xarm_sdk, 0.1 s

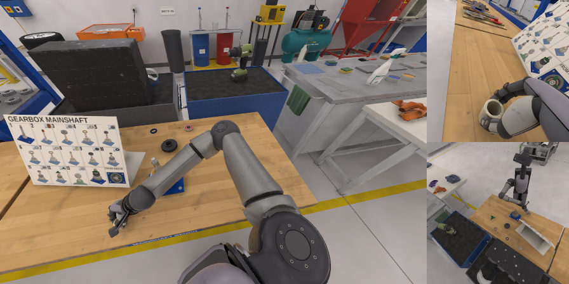R 405 151 29, -20 41 -89, 91 42 0, 24, tips 13 21 104, 20 57 105, 5 59 105, -8 34 52. Base. Head -35 48. Camera 115 -46 585, 55 -38 -74, -58 -82 0
arm.set_servo_cartesian([405.0, 151.3, 28.8, -179.8, -27.2, 114.8])
arm.set_gripper_position(256)
arm.move_thumb(13.0, 21.0, 104.1)
arm.move_index(19.6, 57.1, 105.2)
arm.move_middle(5.5, 58.6, 105.0)
arm.move_ring(-7.9, 34.3, 52.1)
base.move(0.0, 0.0, 0.0)
head.move(-35.1, 48.0)

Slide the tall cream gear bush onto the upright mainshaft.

arm.set_servo_cartesian([404.9, 151.3, 29.5, -179.8, -27.2, 114.8])
arm.set_gripper_position(102)
arm.move_thumb(13.9, 37.7, 99.3)
arm.move_index(18.5, 48.4, 103.2)
arm.move_middle(5.3, 49.8, 102.0)
arm.move_ring(-8.4, 34.3, 50.1)
head.move(-35.0, 47.9)
